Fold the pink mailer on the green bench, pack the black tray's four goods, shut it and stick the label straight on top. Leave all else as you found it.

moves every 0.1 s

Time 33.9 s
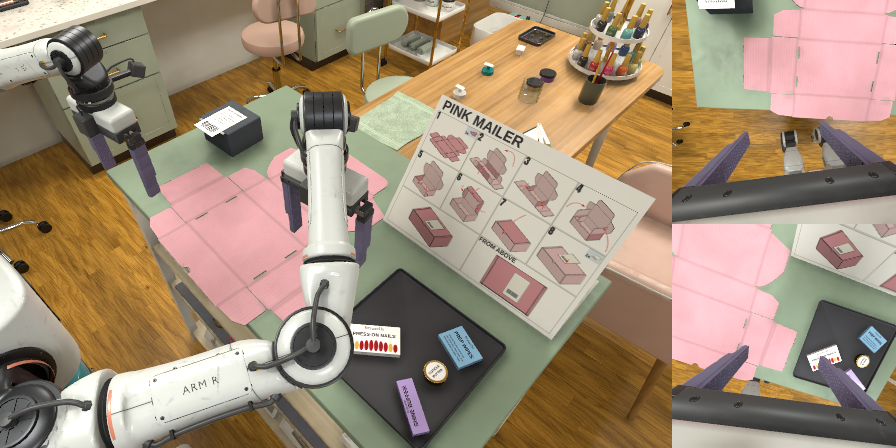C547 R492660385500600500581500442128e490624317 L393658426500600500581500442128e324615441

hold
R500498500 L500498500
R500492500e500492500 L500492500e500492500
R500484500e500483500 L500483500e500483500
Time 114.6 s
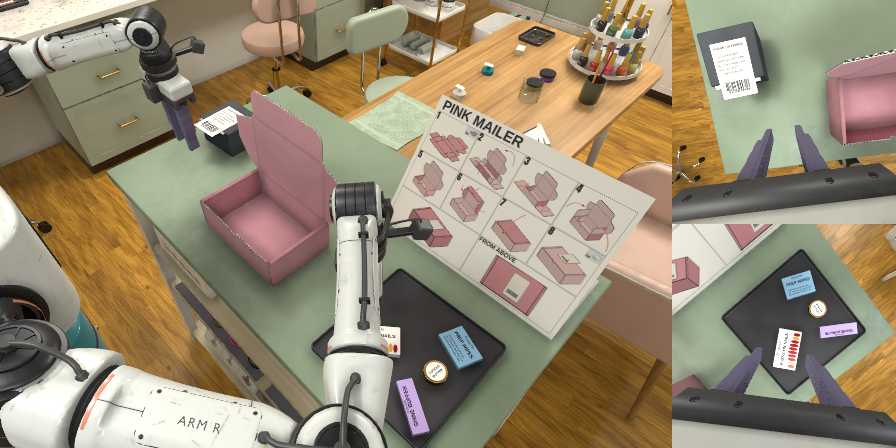C547 R513677359513599500493501400080e496619285 L411666466504600503570499428041e335615457

hold
R499500501500500499500 L500501500501500501500
hold
hold
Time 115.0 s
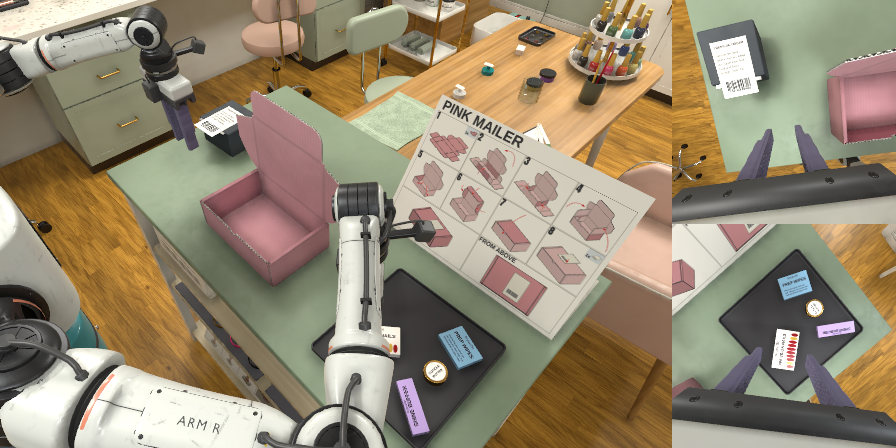C547 R513677359513599499491500400080e496619285 L411666466503600503570500428041e336615456

hold
hold
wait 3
R501517498
R501532497
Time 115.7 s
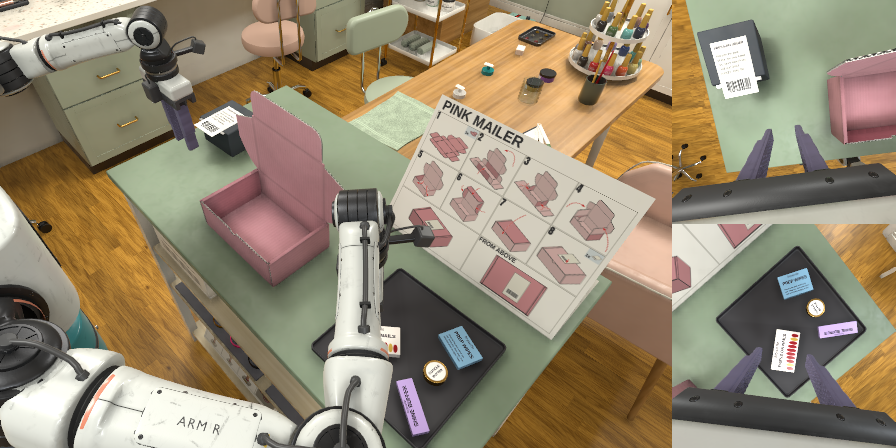C547 R513682358513599499492500400080e496619285 L411666466503600503570500428041e336615456

R500537497500501500500
R500532499
R500525500
R500517500
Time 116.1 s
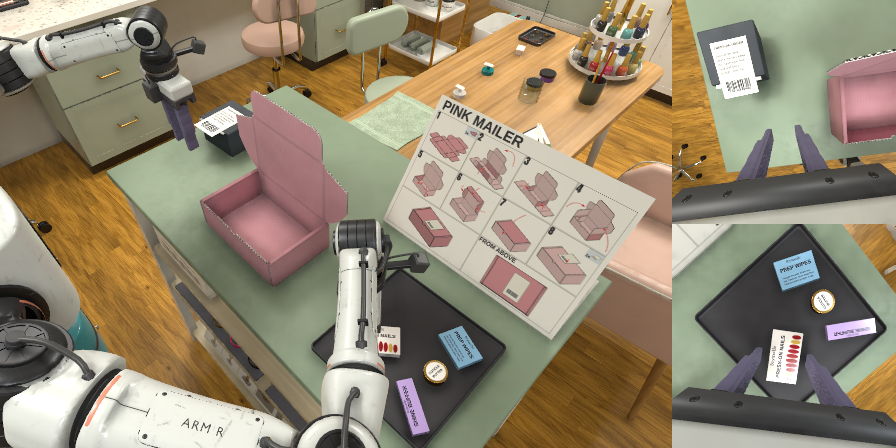C547 R513695358513599499491500400080e495624284 L411666466503600503570500428041e336615456

R500508500
hold
R500500500
R500500500500500500461
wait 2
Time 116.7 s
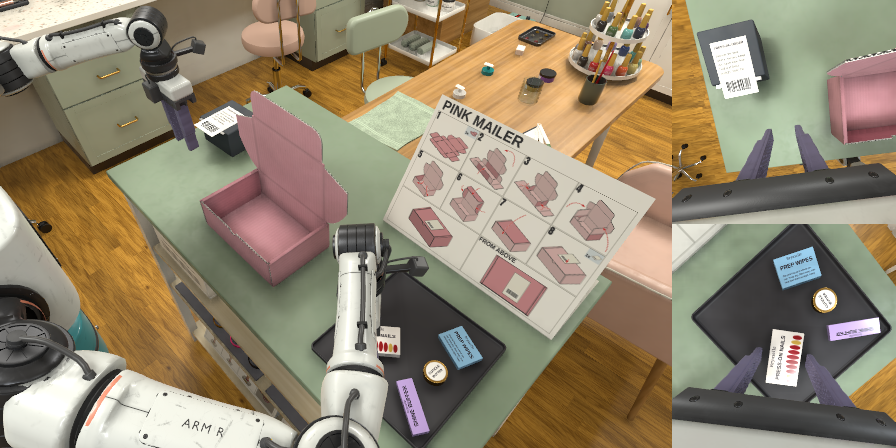C547 R513696358514599499491500400080e495624284 L411666466503600503570500428041e336615456

hold
hold
hold
R500498500
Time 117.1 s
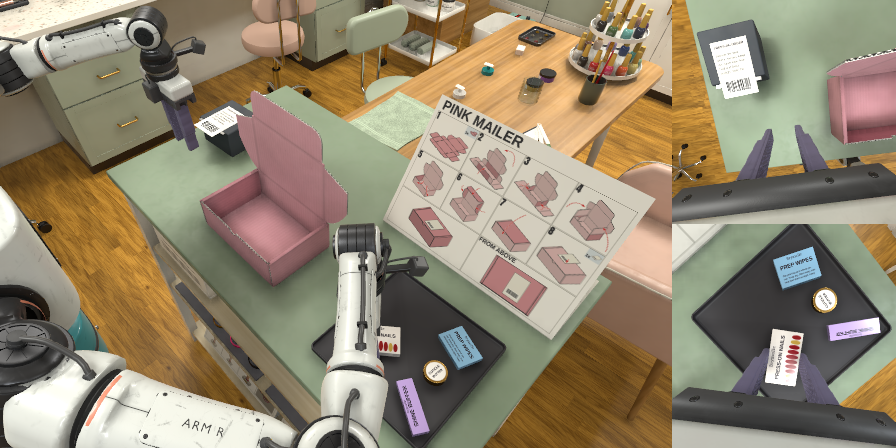C547 R513696358514599499491500400053e495624284 L411666466503600503570500428041e336615456

R500486500
R500472500e502488500
R500466500
R500468500
